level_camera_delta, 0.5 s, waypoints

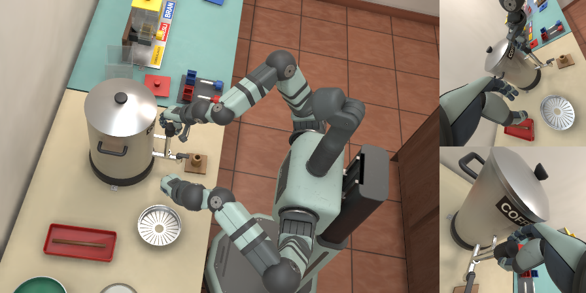R 50 1352 893, 0 100 0, -80 0 60, 35, tips 12 17 104, 20 64 105, 5 65 106, -8 35 48. L 67 1271 617, 0 100 0, 55 0 -84, 32, tips 12 -17 105, 20 -62 106, 5 -62 105, -8 -34 55. Base. Camera 1612, 13 84 52, 99 -15 0

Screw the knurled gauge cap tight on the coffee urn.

R501500501499392500504t500497500i500501500m500501500r500499507 L500500501500500500500t500500500i500500500m500500500r500500500 B500500500
